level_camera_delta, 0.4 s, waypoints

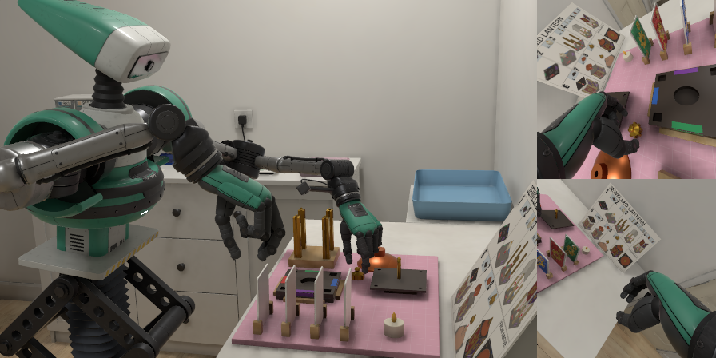R -42 321 885, 0 100 0, 100 0 1, 24, tips 15 27 124, 23 66 125, 6 66 125, -10 40 66, -21 39 60. L 177 535 1358, 0 100 0, -42 0 91, 32, tips 15 -15 125, 15 -79 125, 6 -43 74, -10 -40 66, -21 -39 59. Base. Camera 585, -1 24 97, 100 4 0

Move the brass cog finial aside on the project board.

R500500500500500500501t500500500i500500500m500500500r500500500l500500500 L501507501500500500495t500493500i500505500m500500500r500500500l501500500 B500500500
